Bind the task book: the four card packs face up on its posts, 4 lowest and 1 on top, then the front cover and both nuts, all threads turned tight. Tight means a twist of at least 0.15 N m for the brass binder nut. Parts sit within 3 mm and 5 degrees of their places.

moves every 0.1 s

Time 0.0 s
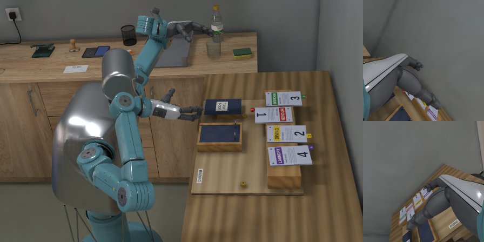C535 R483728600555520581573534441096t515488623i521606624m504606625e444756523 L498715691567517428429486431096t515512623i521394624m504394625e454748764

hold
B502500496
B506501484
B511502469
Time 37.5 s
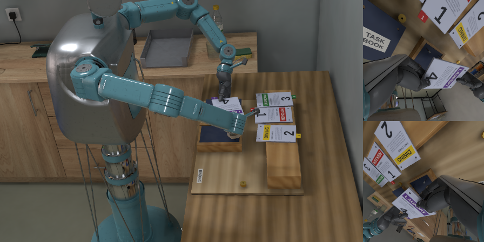C535 R521780645488504599503600497000t515539624i521553625m503553625e470711577 L513781676470500405501400500000t516461624i521446625m505446625e484715765

Lt505462478
Li497526486
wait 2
Rt502522491i499487494m501495498
Rt500499500i500499500m500499500
Ri500501500m500501500
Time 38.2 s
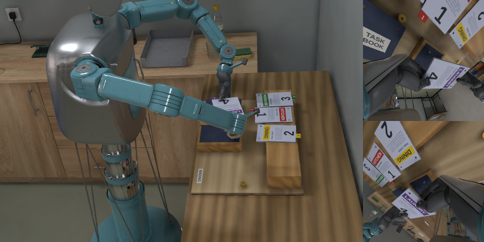C535 R521780645488504599503600497001t515537624i522553625m503553625e470711577 L513781677470500405501400500000t516460624i522446625m506446625e484715765

Rt500499500i499502500m500502500
Rt500500499i500503500m500503500
Rt500499500i500503500m500503500
Rt500494500i500508500m500509500
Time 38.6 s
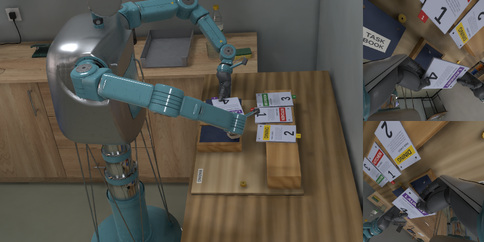C535 R521780645488504599503600497006t515535624i521556625m503556625e470711577 L513781677470500405501400500000t516460624i522446625m506446625e484715765

hold
Rt500496500i500505500m501506500
hold
R501500494
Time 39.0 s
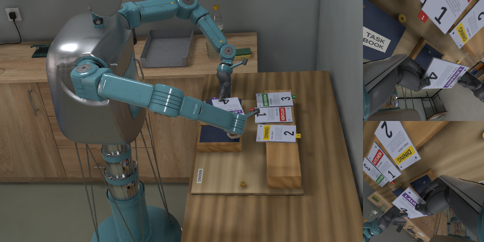C535 R521780645488504599503600497018t515530624i521563625m504563625e470711577 L513781677470500405501400500000t516460624i522446625m506446625e484715765

R502500482
R503499474500502500500e489506484 L499500502500499501500
R502499472500507500500 L496501505500497501500
R500498476500515500500 L493501504500492500500
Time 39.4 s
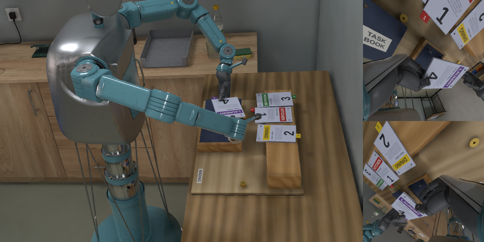C535 R523780636493504600502600497018t515530624i521563625m504563625e467713571 L513782677472500404502400500000t516460624i522446625m506446625e483714766

R498498482501524500500 L492501500501486500500
R497498485501530500500 L490502495502480501500
R496499486501532500500 L488503490502476501500
R497498486501532500500 L486502487502474501500
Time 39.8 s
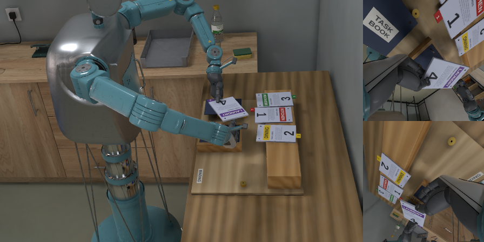C535 R523779630526503597501600497018t515530624i521563625m504563625e456709558 L510782676493501400503400498000t516460624i522446625m506446625e481712771

R497498486501532500500 L486502487502474501500
R498498487501532500500 L487503487502474501500t506463478m499514492
R498499488501532500500 L487504487502474501500e508506485
R499499488501532499500 L486505486502474501500e510513479
